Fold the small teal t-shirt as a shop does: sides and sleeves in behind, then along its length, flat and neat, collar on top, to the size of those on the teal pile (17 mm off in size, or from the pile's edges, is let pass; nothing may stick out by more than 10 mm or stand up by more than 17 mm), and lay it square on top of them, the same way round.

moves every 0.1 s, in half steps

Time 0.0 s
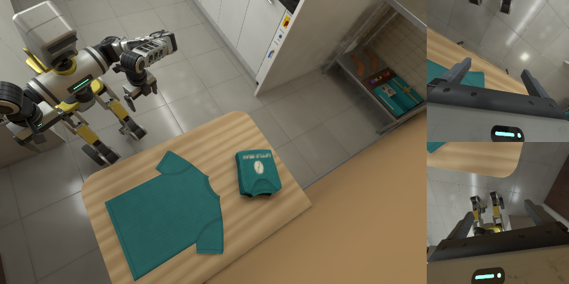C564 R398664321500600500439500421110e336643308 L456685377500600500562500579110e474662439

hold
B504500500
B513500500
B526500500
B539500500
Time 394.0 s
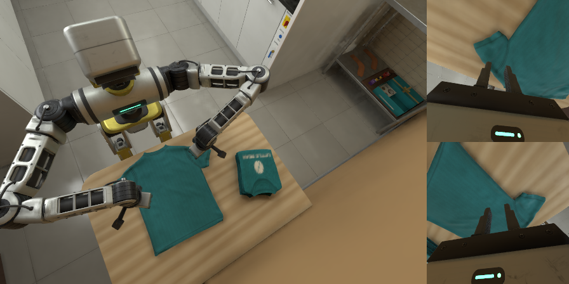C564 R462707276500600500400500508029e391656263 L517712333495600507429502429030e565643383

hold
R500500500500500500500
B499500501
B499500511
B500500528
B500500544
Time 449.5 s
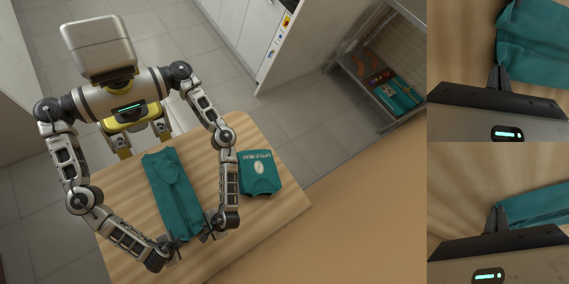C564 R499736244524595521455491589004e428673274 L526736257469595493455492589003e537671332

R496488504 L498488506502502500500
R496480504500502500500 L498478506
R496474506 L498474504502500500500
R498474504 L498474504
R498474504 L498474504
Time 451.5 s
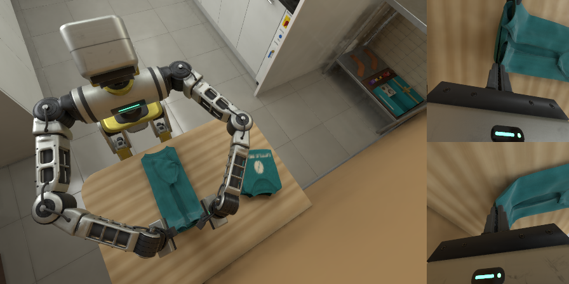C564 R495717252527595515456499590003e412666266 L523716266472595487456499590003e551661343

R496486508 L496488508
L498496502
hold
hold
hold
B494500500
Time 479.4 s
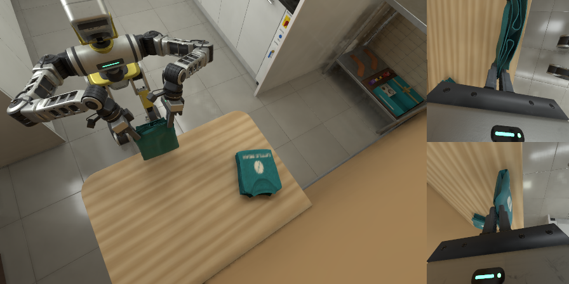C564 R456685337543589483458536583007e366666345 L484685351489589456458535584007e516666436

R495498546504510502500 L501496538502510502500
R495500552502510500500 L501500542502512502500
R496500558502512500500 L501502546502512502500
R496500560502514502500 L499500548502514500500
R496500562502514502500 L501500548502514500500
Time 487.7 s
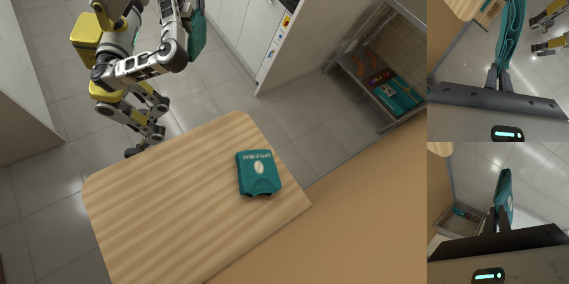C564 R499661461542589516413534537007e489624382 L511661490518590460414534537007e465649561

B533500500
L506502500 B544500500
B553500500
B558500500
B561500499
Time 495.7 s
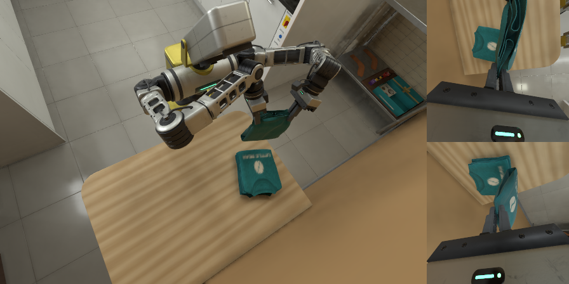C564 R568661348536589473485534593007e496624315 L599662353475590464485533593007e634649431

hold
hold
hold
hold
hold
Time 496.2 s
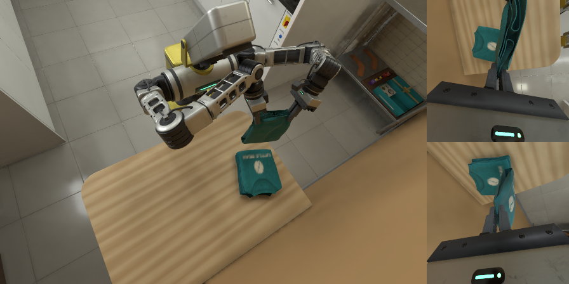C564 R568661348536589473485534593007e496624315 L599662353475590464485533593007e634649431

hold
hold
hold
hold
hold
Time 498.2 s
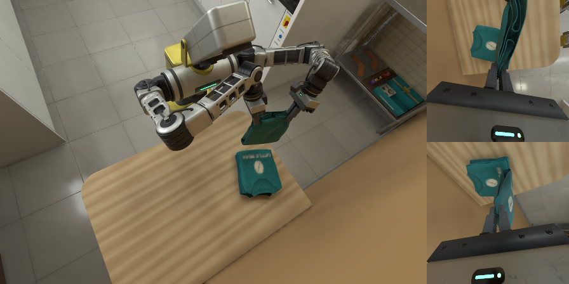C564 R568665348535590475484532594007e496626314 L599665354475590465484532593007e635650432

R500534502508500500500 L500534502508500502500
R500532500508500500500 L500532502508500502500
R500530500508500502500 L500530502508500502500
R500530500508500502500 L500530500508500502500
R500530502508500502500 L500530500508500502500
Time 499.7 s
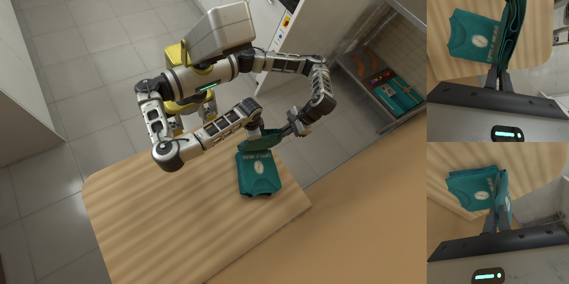C564 R570683340531595502483504599007e491644303 L600683345470595492483503598007e634653416

R505506470512500502500 L505506470512500502500
R505510474510500502500 L505508472510502502500
R503512476510500502500 L503512476508500502500
R503514474508500502500 L503514476508500502500
R503516474508500502500 L503516476508500500500
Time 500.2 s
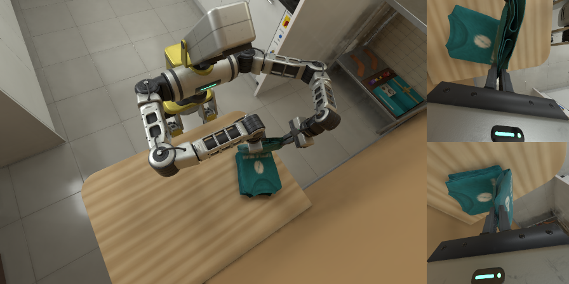C564 R571686333530595512483493598007e488649301 L602686338468595501483493598007e632652406

R505518476508500502500 L505518474508500500500
R505520474508500502500 L505520474508500502500
R503524472508500502500 L503524472506500502500
R503526470506500502500 L503528470506500502500
R505528470506500500500 L505528470506500500500
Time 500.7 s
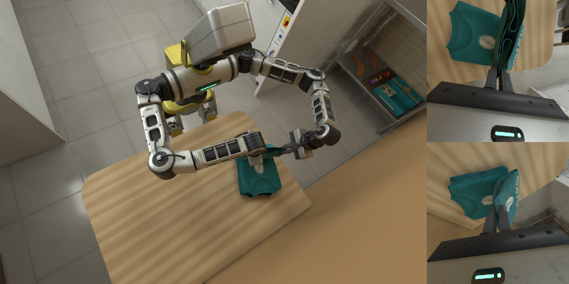C564 R572692325528594519483486598007e487655300 L603692330467594508484486598007e628654396

R505528472506500500500 L505528472506500500500
R503528472504502502500 L505528474
R505526474504502502500 L503526474504500502500
R505526476 L503524474
R503524478502500500500 L503524476502500500500
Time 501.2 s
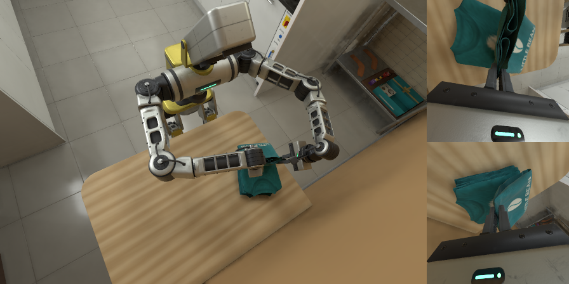C564 R573700317527594522484482597007e487660299 L604699323466593512484481597007e624657388

R503524478502500500500 L503524478502500500500
R503524478502500500500 L503524478502500500500
R503524478502500500500 L503524480502500500500
R503522480502500500500 L503522480
R503522482502500500500 L503522482502500500500
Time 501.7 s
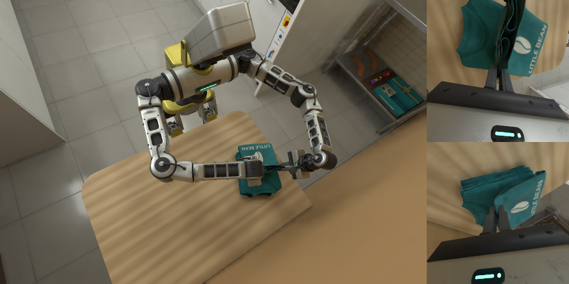C564 R574706311527593524483480597007e487664299 L605706317466593514484480597007e620659381

R501522482502500500500 L503524482
R502522484 L503524482502500500500
R502522484502500500500 L502522484
R504522484 L502522486502500500500
R504520486 L502520486
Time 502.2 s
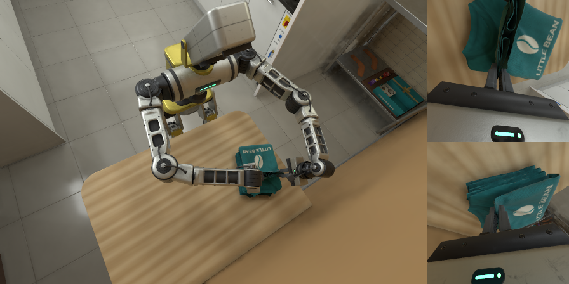C564 R575712307527593526483478596007e488667300 L606712312466593516484478596007e614662375

R502518488 L502518488
R502514490 L502514490
R502512490 L502512490
R502510490 L502508490
R500508492 L502506492
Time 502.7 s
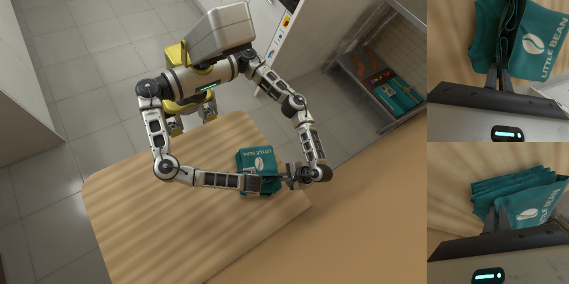C564 R575716304527593526483478596007e489669300 L606716309466593516484478596007e610664371

R500504496 L500504496
R500502498
hold
hold
R502502496500500502500 L502502496
R502502494500502502500 L504502492
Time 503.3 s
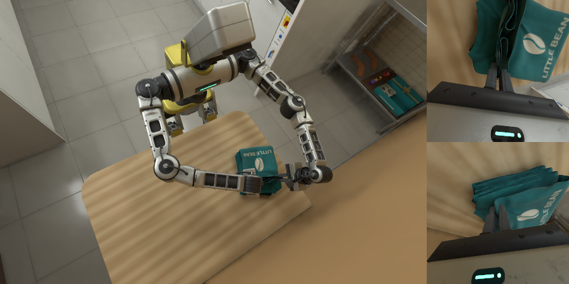C564 R575717303527593526483478596007e489669300 L606717308466593516484478596007e609664370

R502500494 L504502492498500500500
R502500494 L504500494
R504502496498502500500 L504500494
R504502496 L502502494498502500500
R502502496
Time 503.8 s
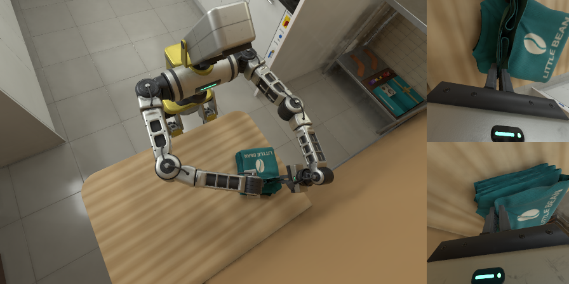C564 R576717302527593525485479597007e490669301 L607717307466593515484479597007e606664368

R500504496 L502504496
R500504498498500500500
R500504496 L500504498
hold
hold
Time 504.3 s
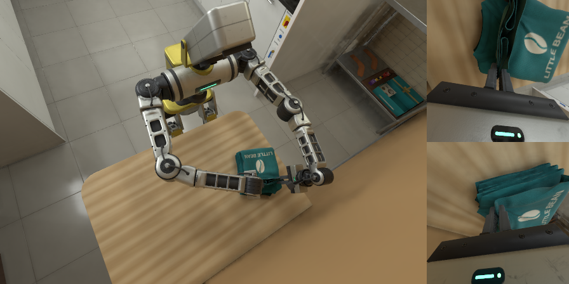C564 R576717301527593524485479597007e490669301 L607717306466593515485479597007e605664367

hold
R502504498498500500503 L500502496496500498503
R502504496494500498513 L500504494494500498513
R502504494494500498500 L502502492494500498500
R502500492494500498508 L502500490494500498509
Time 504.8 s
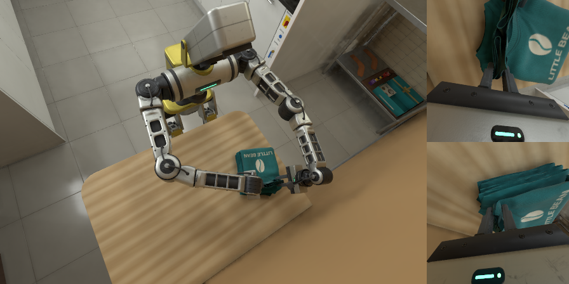C564 R576718300528594522485482597020e490669301 L607718305467594511484483597020e607665369

R502498488494500500500 L502500490494500500500
R502498488494500500508 L502500490494500500508
R502498490494500498500 L502498488494500498500
R502498490494500498509 L502496488494500498508
R502498488494500500500 L502496488494500500500
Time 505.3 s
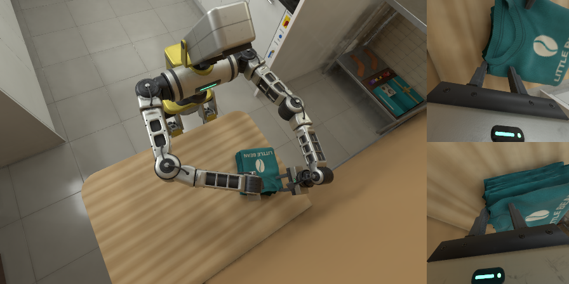C564 R577717297529595516485489598045e490668300 L608717302468595506484489598045e607664368

R502496488494500500508 L502498490494500500509
R502496490494500498500 L502498490494500498500
R502496490494500498509 L502496490494500498508
R502496490494500498500 L502496488494500498500
R502496490494500498509 L502496488494500500509
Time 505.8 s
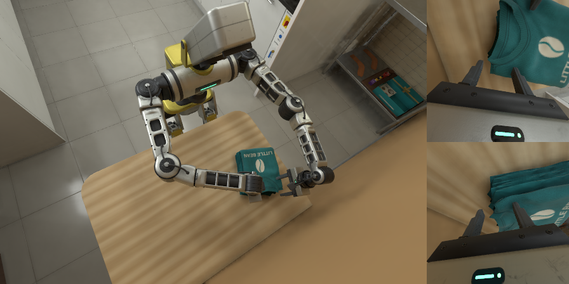C564 R577716294530595510484494599071e490667300 L608716299469595500484495599071e607664368

R502496490496500500500 L502494490494500500500
R502496488496500500509 L502494490494500498509
R502496490494500500500 L502496490494500498500
R502494490494500498500 L502496490
L502496494498500500500
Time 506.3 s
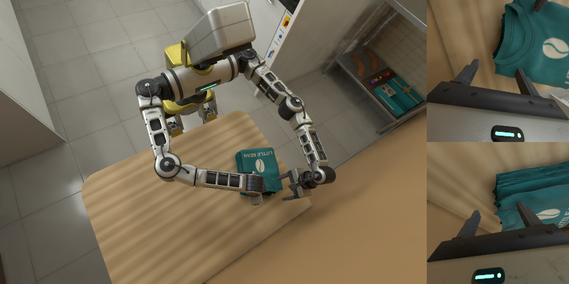C564 R578715291530595506484499599080e490666300 L609715296469595496484499599080e606663368

hold
hold
hold
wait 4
R498506502 L500508502
R498512502 L500512504
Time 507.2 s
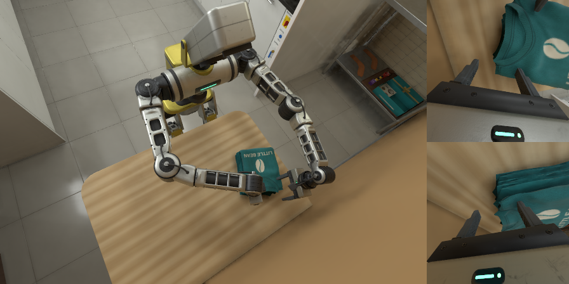C564 R578716292530595506484499599080e490666300 L609716296469595496484500599080e607663368

R500512500 L500512502
R500510500498500500500 L500510500
R500508500 L500510500
R500508500 L500508500
R500506498498500500500 L500504500498500500500
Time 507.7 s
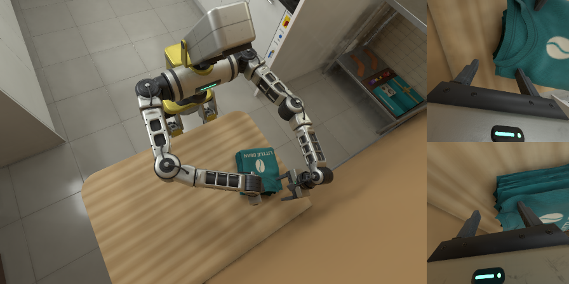C564 R578718291530595505484500599080e489667300 L609718296469595495484500599080e607665369

L500502498
R500500498498500500500 L500500496498500500500
R500500496498500500500 L500500496498500498500
R502500494498500500500 L502500496498500498500
R502500496498500500500 L502500496496500500500
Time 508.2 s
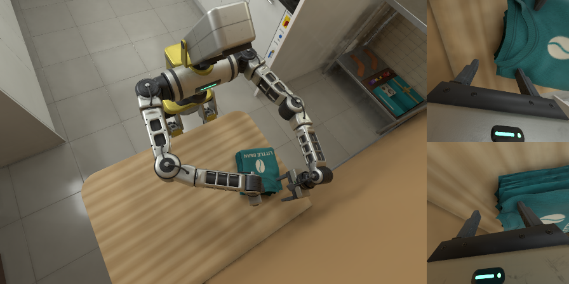C564 R578718291530595503484502599080e490667300 L609718296470595493484502599080e608665369

R500500496498500500500 L500500494
R500500496
R500500494498500500500 L500500496498500500500
R502500496 L502500496
R502500498498500500500
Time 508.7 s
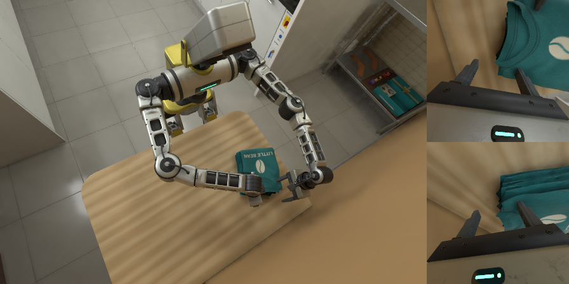C564 R578718290530595502484503599080e490667300 L609718295470595492484504599080e608665369

R500500498 L498500498
hold
hold
L502500498498500498500
L502502496
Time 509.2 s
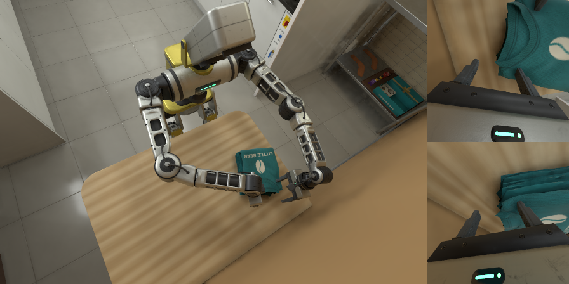C564 R578718290530595501484504599080e490667300 L609718294471595491484504599080e608665369

L502502496498500500500
L500500496498500500500
L500500496
L502500494496500500500
hold
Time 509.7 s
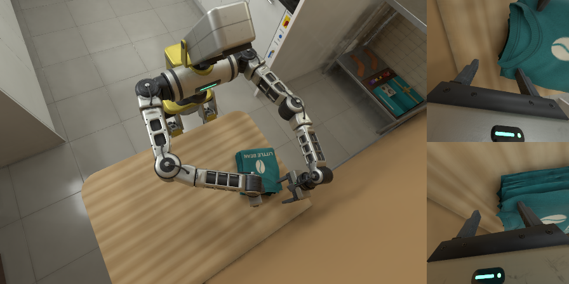C564 R578718290530595501484504599080e490667300 L609718293471595489484506599080e608665369

L502500496
L500500496
L500500496498500498500
hold
hold
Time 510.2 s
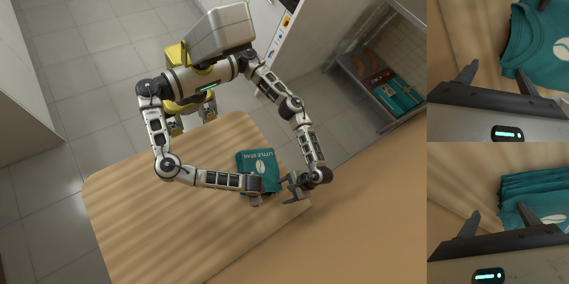C564 R578718290530595501484504599080e490667300 L609718293471595488485507599080e608665369

R500494500500500498500 L500492498
R500488500 L500486498
R500486500 L500482500498500502500
R502484500 L500484500
R502482500 L500486500
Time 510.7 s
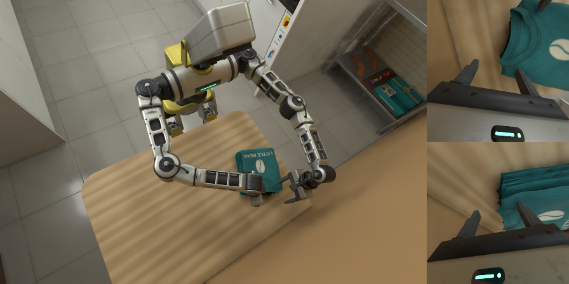C564 R578715289531595501484504599080e489665300 L609714292470595487484508598080e608663369

R500480500 L498488500500500500497
R494478502500498500500 L500490500
R488474506498492500500 L502494500500500500495
R478470511498484502500 L500496498500500498500
R470468513498478504500 L502496498500500498492
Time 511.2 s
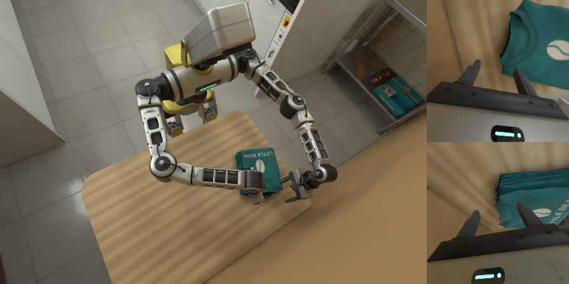C564 R574707291530595503476505597080e487662299 L609712292471595487484508598064e608662369

R462468515498472504500 L502496500
R459468519498468504500 L504496500500500498491
R457466521498466506500 L504496500
R457468521496466506500 L502496498500500498492
R461472521496468506500 L504498498
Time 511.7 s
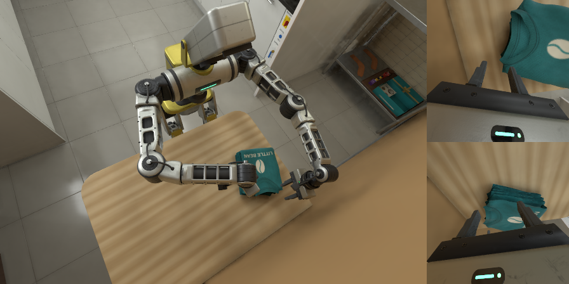C564 R563698297524597508447506585080e479658298 L610711292473595487485509598047e607661369

R463476521498468506500 L504498498500500498493
R467478521498470504500 L502498500500500498500
R471480519496472504500e482484499 L502498500500500498494
R471480519496472504500e484480500
R471482521496472506500e488486500 L502502498500500498495
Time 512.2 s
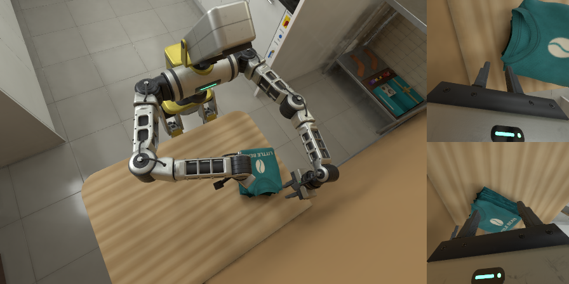C564 R554693302517598510425506566080e474654297 L611711292474596487484509598029e607661368

R473482521496472506500
R473482519496472504500 L502498498500500498494
R473484519496470504500 L502502500
R473484521496470504500 L502502498500500498495
R473484521496472504500
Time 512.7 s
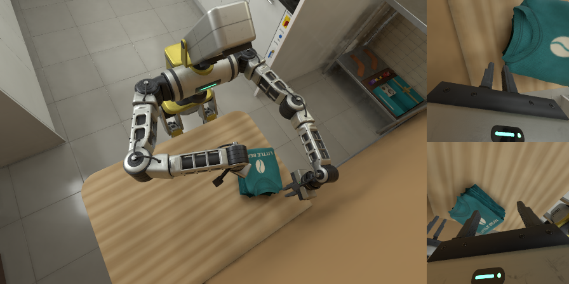C564 R546688308511599510410505543080e471652297 L611711291476596487485509598018e606661368

R475484521496472504500 L502500500498500500495
R475486521494470506500 L502502500
R475488521494470504500 L502504500500500498496
R475488521494470504500
R475488521494470504500 L500502498
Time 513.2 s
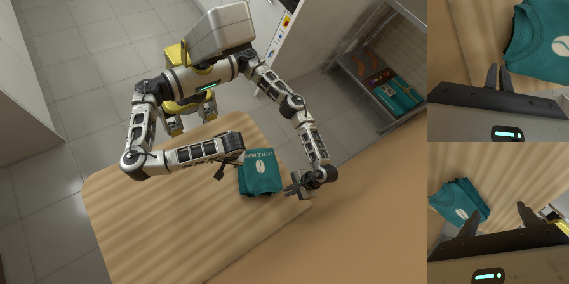C564 R540684313505600507402503518080e469649297 L612712291476596487485510598008e607661368

R477490523494468504500e490476504 L502504498
R477492523494468504500e488468506 L502504498500498498492
R477494523492468502500e488480504 L502504500
R481496523492470502500 L502504500
R488496514496482500500 L500504500
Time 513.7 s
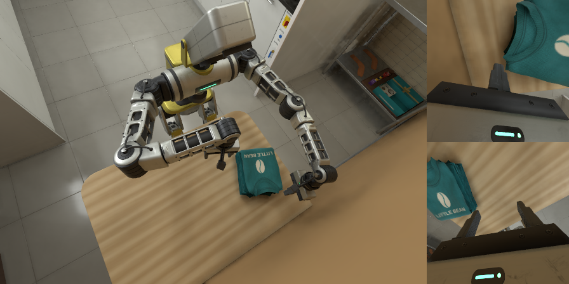C564 R533682320500600500401500486080e466644298 L612713291478596486484510598000e607661368

R496498504
hold
hold
L500506500498502500500
L500514500
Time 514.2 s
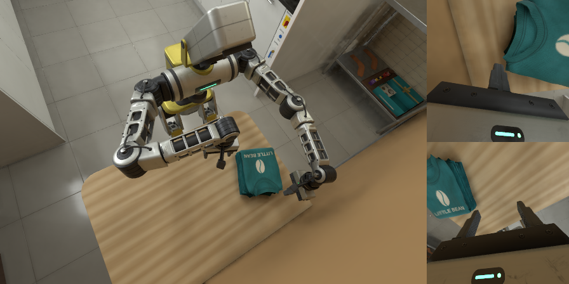C564 R533682320501600500401501485080e466644298 L612714291477596486485511598000e607662368

L502516502
L502514502
L500512502
L500512502
L500512502
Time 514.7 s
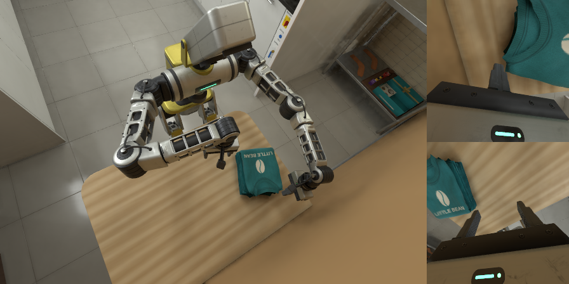C564 R533682320501600500401501485080e466644298 L612717291477596486485511598000e608664369

L500512502
L500512504
L500510504
L498508504
L498506504502500500500
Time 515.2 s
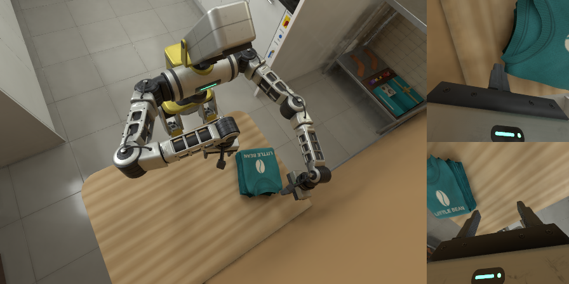C564 R533682320501600500401501485080e466644298 L612720292477596486485511598000e610665371

L500504506
hold
L500500504
L498500506502500500500
L498500506
